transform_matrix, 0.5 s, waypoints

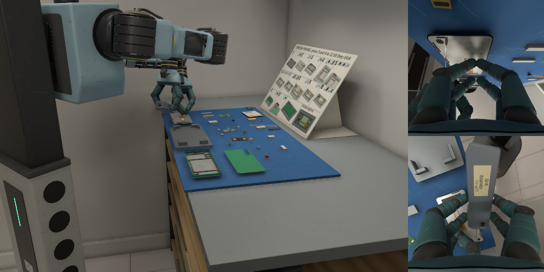R 411 20 73, -22 -11 -97, -53 85 2, 32, tips 19 -19 130, 19 29 131, -19 32 133, -19 -21 131. L 499 20 42, -40 -50 -76, 77 -63 1, 0, tips 18 7 130, 19 -6 129, -19 -8 131, -19 9 131. Base. Camera -466 -881 401, 72 60 -33, 64 -77 -1
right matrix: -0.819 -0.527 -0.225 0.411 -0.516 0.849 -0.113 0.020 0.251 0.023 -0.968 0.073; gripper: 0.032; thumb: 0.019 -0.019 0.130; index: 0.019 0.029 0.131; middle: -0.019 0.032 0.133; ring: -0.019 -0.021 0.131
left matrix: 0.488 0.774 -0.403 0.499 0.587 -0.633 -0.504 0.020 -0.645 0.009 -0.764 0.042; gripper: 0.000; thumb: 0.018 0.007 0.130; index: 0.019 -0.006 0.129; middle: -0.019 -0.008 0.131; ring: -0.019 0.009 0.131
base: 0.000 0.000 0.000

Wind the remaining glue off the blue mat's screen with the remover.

right matrix: -0.818 -0.528 -0.228 0.410 -0.516 0.849 -0.115 0.023 0.254 0.024 -0.967 0.073; gripper: 0.017; thumb: 0.019 -0.006 0.126; index: 0.019 0.011 0.127; middle: -0.019 0.023 0.131; ring: -0.019 -0.013 0.129
left matrix: 0.487 0.774 -0.405 0.499 0.589 -0.633 -0.502 0.020 -0.645 0.006 -0.764 0.038; gripper: 0.002; thumb: 0.018 0.009 0.131; index: 0.019 -0.009 0.131
